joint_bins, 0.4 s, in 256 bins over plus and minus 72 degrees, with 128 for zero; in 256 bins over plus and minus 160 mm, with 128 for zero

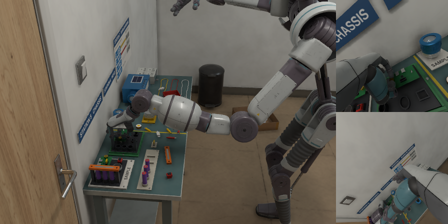R joints 105 36 -60 133 -126 100 -25, 603 25 1373, 46 73 -51, 70 -65 -30, 119, tips 21 -14 152, 30 130 154, 6 130 155. L joints 51 16 -9 75 13 -69 9, 879 304 834, 1 1 -100, -100 -8 -1, 1, tips 26 -42 133, 31 -73 135, 8 -54 84. Torso joints 517. Base. Camera 504 1614 1807, 10 -85 -52, -99 -11 -1

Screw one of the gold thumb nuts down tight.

128 128 128 128 128 128 128 255 128 128 128 128 128 128 128 128 128 132 133 125 121 155 131 93 0 128 135 132 128 122 132 128 128 126 128 128 128 128
